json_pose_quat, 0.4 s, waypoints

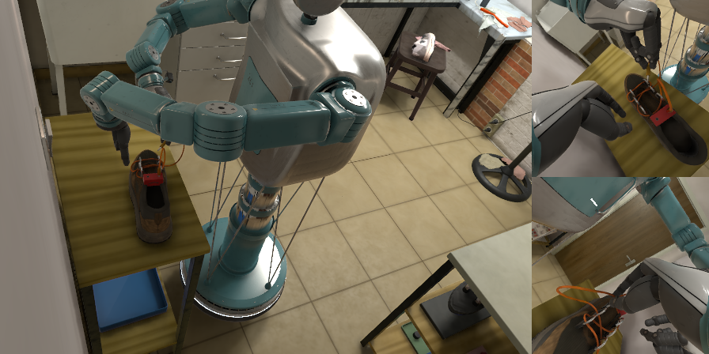R 351 -11 187, 12 46 -88, -32 86 40, 0, tips 15 37 125, 16 54 126, 7 44 63. L 467 41 193, -9 42 -90, 11 90 41, 5, tips 15 -33 124, 16 -62 125, 6 -44 74. Base. Camera 604 781 1010, -42 -54 -73, -89 38 23
{"right": {"position": [0.351, -0.011, 0.187], "rotation": [0.096, -0.143, 0.959, 0.224], "gripper": 0.000, "thumb": [0.015, 0.037, 0.125], "index": [0.016, 0.054, 0.126], "middle": [0.007, 0.044, 0.063]}, "left": {"position": [0.467, 0.041, 0.193], "rotation": [0.054, -0.044, -0.974, -0.214], "gripper": 0.005, "thumb": [0.015, -0.033, 0.124], "index": [0.016, -0.062, 0.125], "middle": [0.006, -0.044, 0.074]}, "base": [0.000, 0.000, 0.000]}

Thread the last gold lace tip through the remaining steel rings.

{"right": {"position": [0.387, 0.013, 0.169], "rotation": [0.056, -0.133, 0.963, 0.229], "thumb": [0.016, 0.050, 0.121], "index": [0.018, 0.041, 0.121]}, "left": {"position": [0.467, 0.039, 0.172], "rotation": [0.071, -0.010, -0.976, -0.208], "thumb": [0.016, -0.032, 0.124], "index": [0.016, -0.061, 0.125], "middle": [0.007, -0.044, 0.074]}}
